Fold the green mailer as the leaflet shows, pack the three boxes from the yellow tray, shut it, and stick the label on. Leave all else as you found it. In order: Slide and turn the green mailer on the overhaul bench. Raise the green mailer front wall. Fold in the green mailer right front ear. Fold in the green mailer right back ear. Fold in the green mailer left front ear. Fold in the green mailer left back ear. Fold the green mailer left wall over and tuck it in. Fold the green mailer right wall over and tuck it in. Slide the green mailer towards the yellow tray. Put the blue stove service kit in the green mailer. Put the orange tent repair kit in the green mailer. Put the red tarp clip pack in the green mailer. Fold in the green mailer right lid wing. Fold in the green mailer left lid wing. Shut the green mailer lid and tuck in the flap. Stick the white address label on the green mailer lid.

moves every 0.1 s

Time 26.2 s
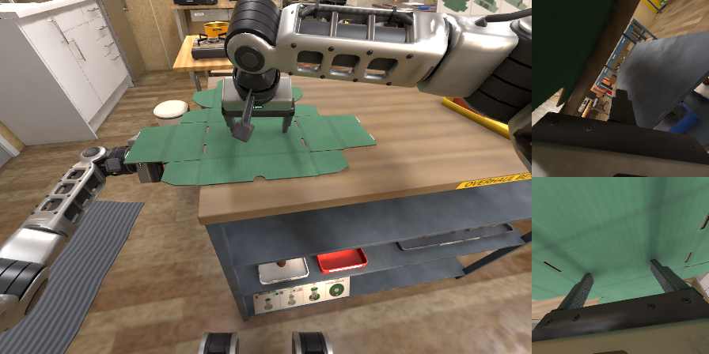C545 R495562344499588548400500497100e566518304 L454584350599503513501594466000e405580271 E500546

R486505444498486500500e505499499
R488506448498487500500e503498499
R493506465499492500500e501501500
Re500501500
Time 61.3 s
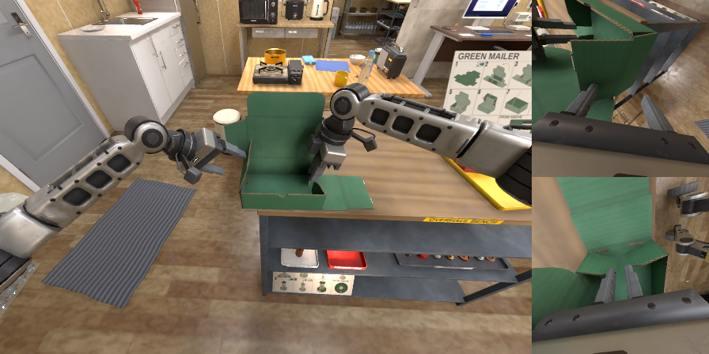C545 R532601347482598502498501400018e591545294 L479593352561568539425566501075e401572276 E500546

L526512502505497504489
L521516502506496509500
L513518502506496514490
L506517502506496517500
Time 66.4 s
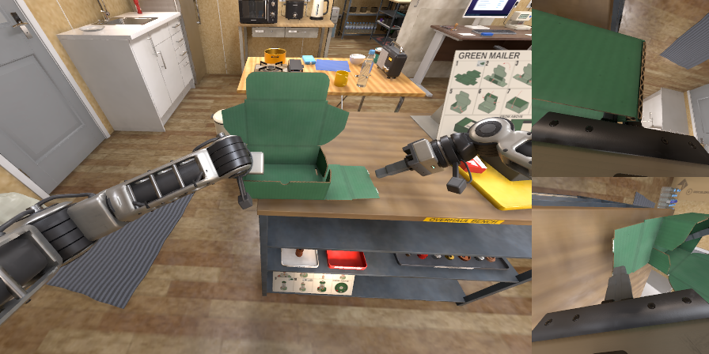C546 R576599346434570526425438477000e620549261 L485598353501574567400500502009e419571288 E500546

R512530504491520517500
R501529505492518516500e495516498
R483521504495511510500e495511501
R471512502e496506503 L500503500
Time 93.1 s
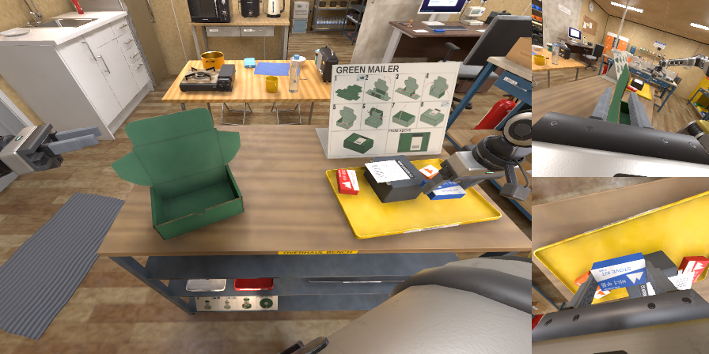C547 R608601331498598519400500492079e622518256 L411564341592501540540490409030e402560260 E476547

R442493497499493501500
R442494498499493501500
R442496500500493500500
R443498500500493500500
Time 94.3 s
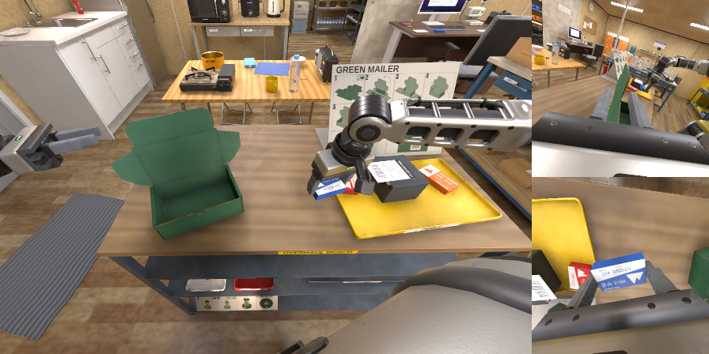C547 R534599333493598517406499467079e608536298 L411564341592501540540490409030e401560260 E476547

R443500502500497500500e456517543
R442500500500497500500e454519538
R443500500e450516534
R443501499500498500500
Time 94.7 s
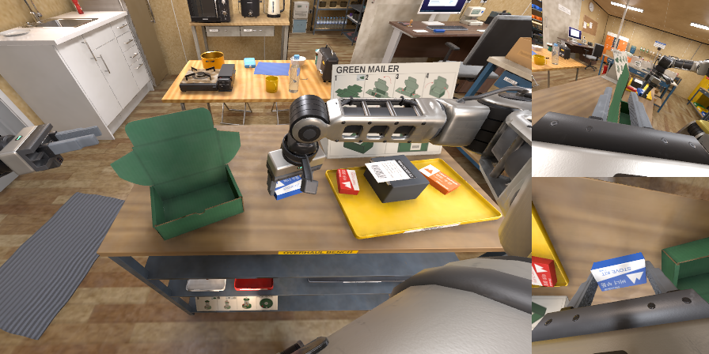C547 R510600333493598517407499464079e589543315 L411564341592501540540490409030e402560260 E476547

R443500500500498501500
R443500499501498501500
R443500499501498500500
R443501498
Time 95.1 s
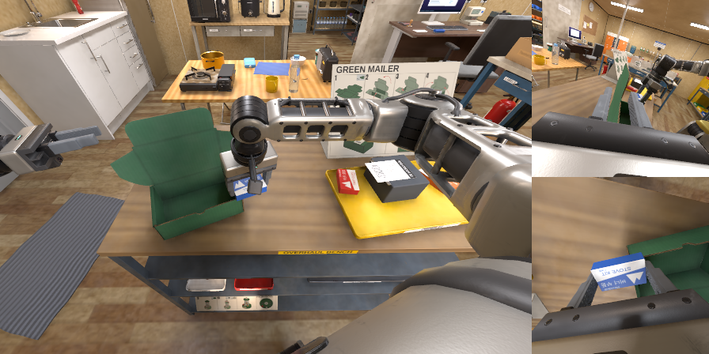C547 R486600333493598517408500462079e565547324 L411564341592501540540490409030e402560260 E476547

R443501498e443502506
R443501498501499501500e444499502
R443500498
R443501497
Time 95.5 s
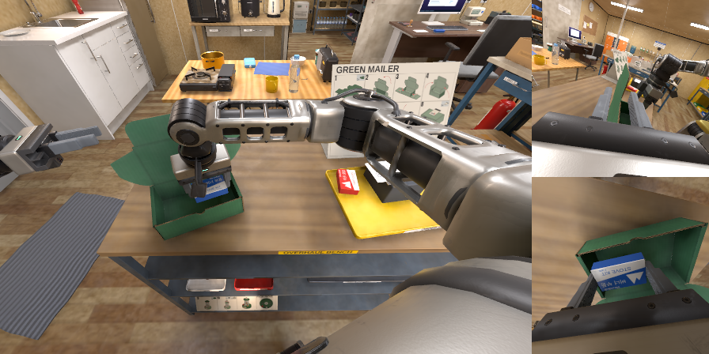C547 R461600332492598517408500461079e541548325 L411564341592501540540490409030e402560260 E476547

R443502497500499500500
R447505498
R466518499
R488532500
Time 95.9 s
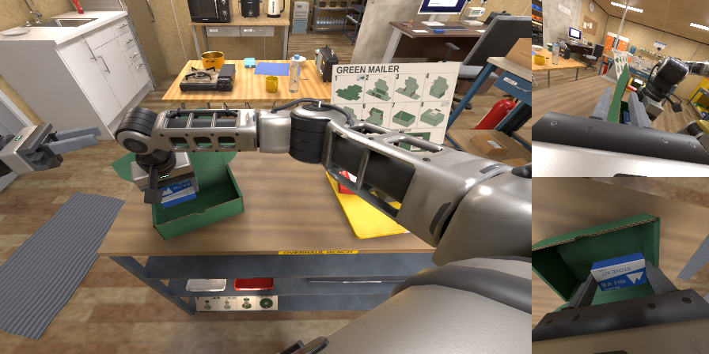C547 R443606331493598517408500460079e520549319 L411564341592500540540490409030e402560260 E476547

R500540502e499517494
R502539501e500514495
R501530500
R500519500500500500510
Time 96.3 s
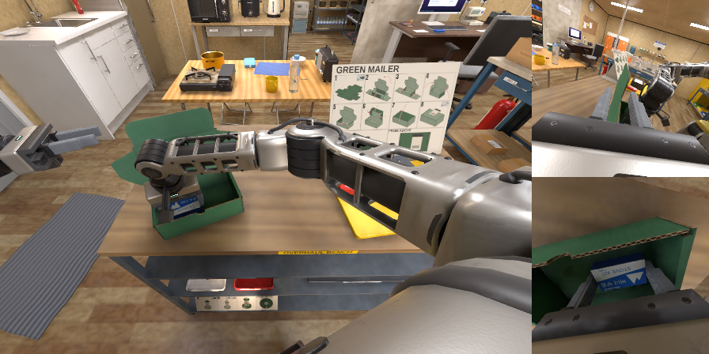C547 R443620332492598517408500460079e519555316 L411564341592501540540490409030e402560260 E476547

R500509500
hold
hold
hold
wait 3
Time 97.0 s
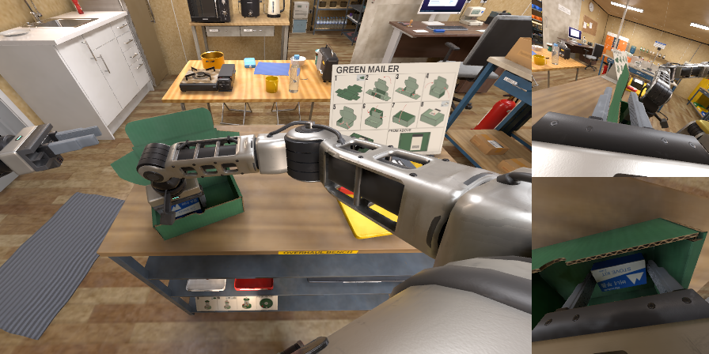C547 R443622332492598517408500460089e519556316 L411564341592501540540490409030e402560260 E476547

R500480500
R500461501
R500451501
R504455501500500500500
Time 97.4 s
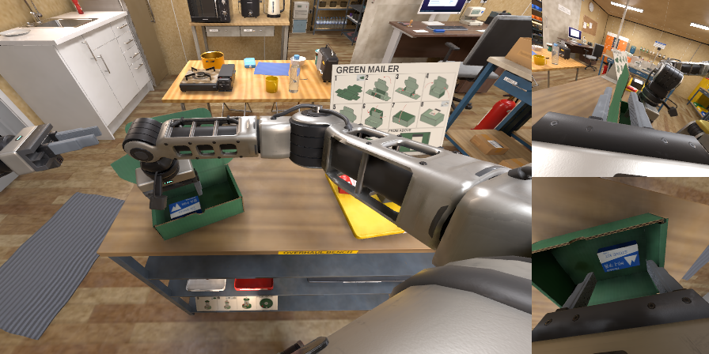C547 R444606332492598517408500460089e520551318 L411564341592500540540490409030e402560260 E476547

R522468505
R543483510e542491517
R555491514
R556494513500499500500
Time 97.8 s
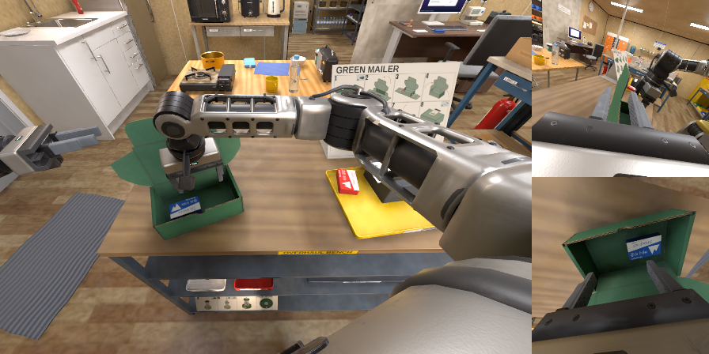C547 R461598336492598518408500460089e535547324 L411564341592501540540490409030e401560260 E476547

R556497512
R556498512499499499489
R556499512
R556500511e554494494
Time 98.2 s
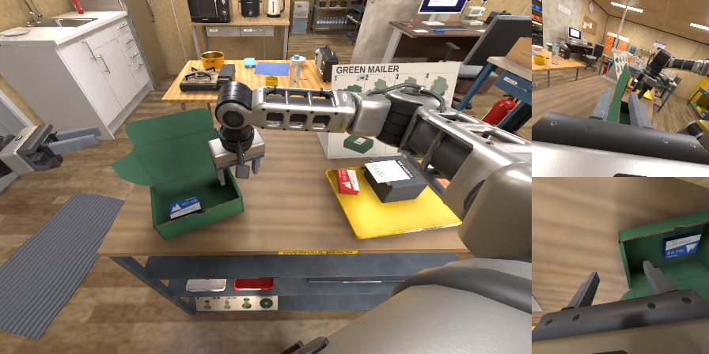C547 R485597341492598517409500459078e559546325 L411564341592500540540490409030e402560260 E476547

R556501511e553493490
R556502510e554493485
R556502510500499500500
R556501510
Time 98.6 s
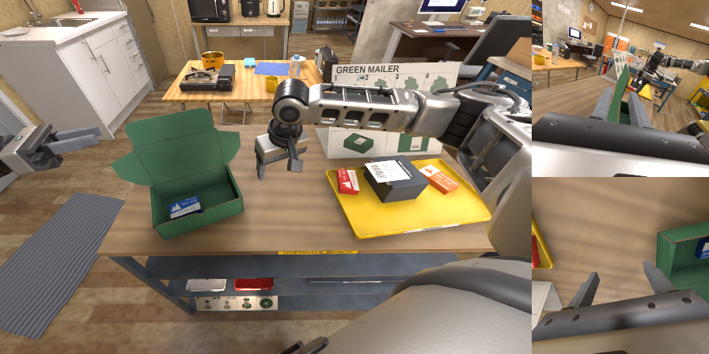C547 R509597345491598517409500458078e581543319 L411564341592500540540490409030e402560260 E476547

R556501510
R556501509
R556500510
R556499509
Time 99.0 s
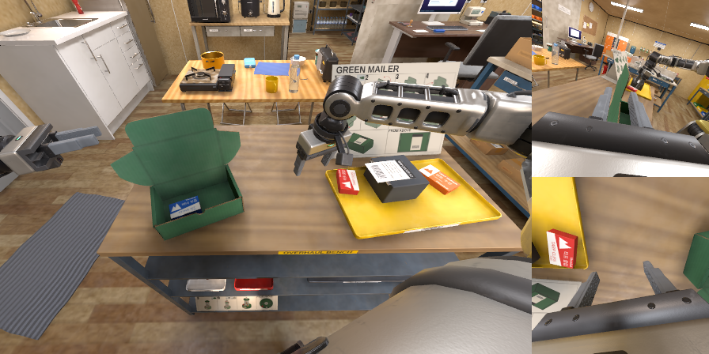C547 R533598349491598517409500458078e599539307 L411564341592500540540490409030e402560260 E476547

R556499509
R556498509
R556498509500499500500
R556497509
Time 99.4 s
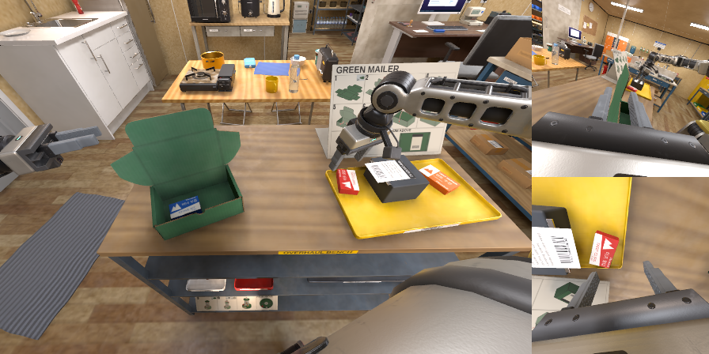C547 R557597352491598517410499457078e611533294 L411564341592500540540490409030e402560260 E476547

R556497508
R556497508
R556498507
R557498507
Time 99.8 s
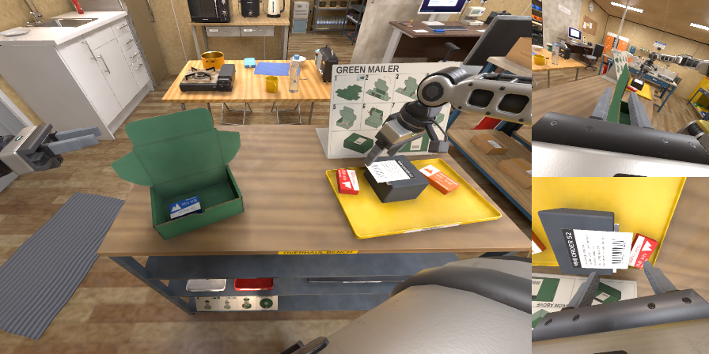C547 R581596355491598517410499457078e617528283 L411564341592500540540490409030e402560260 E476547

R557498507
R556499506e505497489
R556500505500499499500e503499492
R556501505e502501496
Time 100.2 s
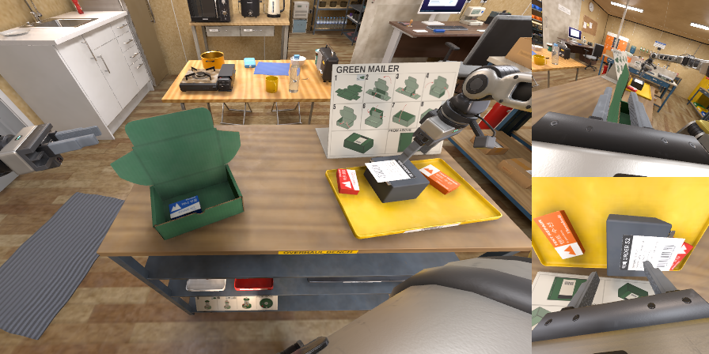C547 R605595358491598517410500456078e619526279 L411564341592501540540490409030e402560260 E476547

R557503504
R557505503
R556508501
R552511500
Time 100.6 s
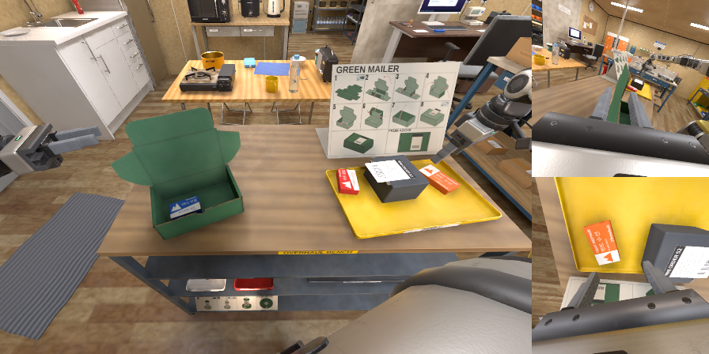C547 R629598359491598517410499456078e618527280 L411564341592501540540490409030e402560260 E476547

R533521500
R512528500
R501520500
hold
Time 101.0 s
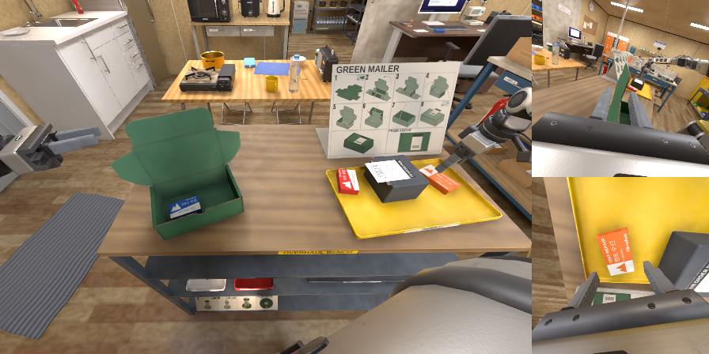C547 R635606358491598517410500456078e616530284 L411564341592501540540490409030e402560260 E476547

R500500500
hold
R500503501
R501516500
